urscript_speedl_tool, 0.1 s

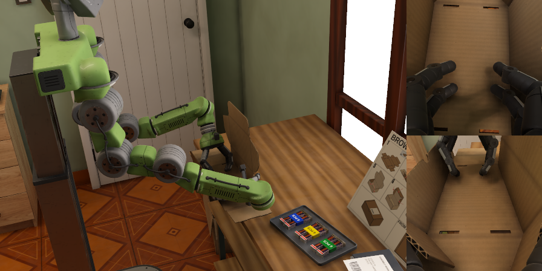R 30 1033 1557, -30 40 86, 94 0 33, 126, tips 18 -95 131, 18 93 135, -18 85 139, -18 -86 138. L -24 1034 1679, 20 82 -54, -94 0 -34, 50, tips 18 33 147, 18 -33 147, -18 -33 147, -18 33 146. Base. Camera 1842, -4 46 89, 100 8 0

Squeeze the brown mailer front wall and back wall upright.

speedl(in_tool([-0.001, 0.007, -0.004, 0.00, 0.00, 0.00]), a=5) # right
rq_move(0) # right
set_thumb([0.000, 0.000, 0.000]) # right
set_index([0.000, 0.000, 0.000]) # right
set_middle([0.000, 0.000, 0.000]) # right
set_ring([0.000, 0.019, 0.007]) # right
speedl(in_tool([0.007, -0.003, -0.014, 0.00, 0.00, 0.00]), a=5) # left
rq_move(152) # left
set_thumb([0.000, 0.010, 0.000]) # left
set_index([0.000, -0.009, 0.000]) # left
set_middle([0.000, -0.019, 0.001]) # left
set_ring([0.000, 0.017, 0.000]) # left
set_base([0.000, 0.000, 0.00])
